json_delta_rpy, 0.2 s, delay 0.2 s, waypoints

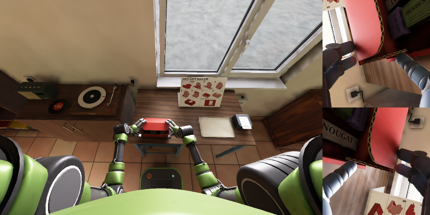R 480 -60 160, 69 50 -53, 42 31 85, 55, tips 0 -37 145, 12 37 147, -12 35 146. L 486 146 160, 65 -55 -52, -40 34 -85, 56, tips 0 37 146, 12 -37 147, -12 -35 146. Base. Head 0 58. Camera 100 0 1032, 53 0 -85, 0 -100 0

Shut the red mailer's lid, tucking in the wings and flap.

{"right": {"position": {"x": -17.8, "y": -4.3, "z": -29.5}, "rotation": {"roll": 0.0, "pitch": 0.1, "yaw": 0.0}, "grip": 0.43, "thumb": {"thumb_x": 0.0, "thumb_y": 0.0, "thumb_z": 1.0}, "index": {"index_x": 0.0, "index_y": -3.6, "index_z": 0.0}, "middle": {"middle_x": 0.0, "middle_y": 0.4, "middle_z": 0.3}}, "left": {"position": {"x": -17.8, "y": 5.2, "z": -30.8}, "rotation": {"roll": 0.1, "pitch": 0.2, "yaw": 0.1}, "grip": 0.42, "thumb": {"thumb_x": 0.0, "thumb_y": -0.1, "thumb_z": -0.9}, "index": {"index_x": 0.0, "index_y": 5.5, "index_z": -0.9}, "middle": {"middle_x": 0.0, "middle_y": -0.4, "middle_z": -0.5}}, "base": {"forward": 0.0, "left": 1.0, "turn_left": 0.0}, "head": {"pan": -0.5, "tilt": 0.2}}
